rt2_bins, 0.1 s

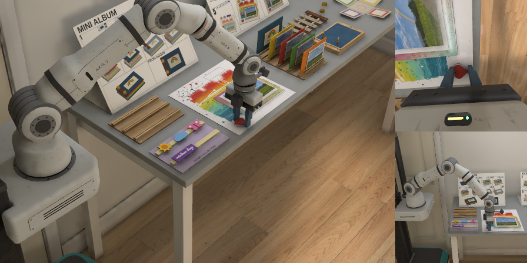R 664 -181 17, 0 0 -100, 5 -100 0, 33. Base. Camera -566 -1176 1286, 55 53 -64, 70 -71 1

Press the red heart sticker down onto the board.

0 128 128 127 128 128 128 143 128 128 128
